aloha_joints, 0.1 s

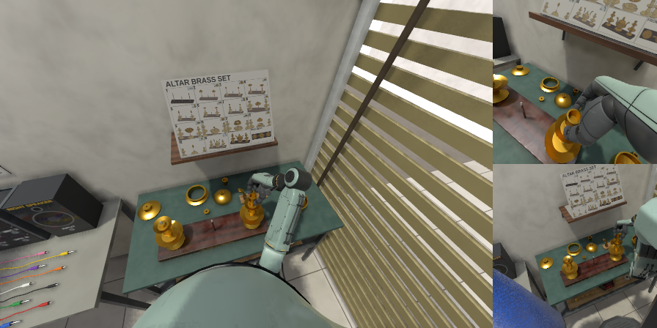R joints 37 16 115 43 -111 -21, 522 -138 275, -8 33 -94, 97 23 0, 24, tips 20 27 148, 19 86 150, 8 53 90, -13 48 80. Torso joints 756. Base. Head -12 46. Camera 108 -17 937, 67 -15 -72, -21 -98 0
[0.647, 0.280, 2.000, 0.756, -1.937, -0.359, 0.21, 0.020, 0.027, 0.148, 0.019, 0.086, 0.150, 0.008, 0.053, 0.090, -0.013, 0.048, 0.080, 0.756, 0.000, 0.000, 0.000, -0.215, 0.810]

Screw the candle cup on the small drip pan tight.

[0.646, 0.275, 2.005, 0.749, -1.933, -0.349, 0.19, 0.020, 0.029, 0.148, 0.020, 0.083, 0.150, 0.008, 0.053, 0.090, -0.013, 0.048, 0.079, 0.756, 0.000, 0.000, 0.000, -0.215, 0.810]
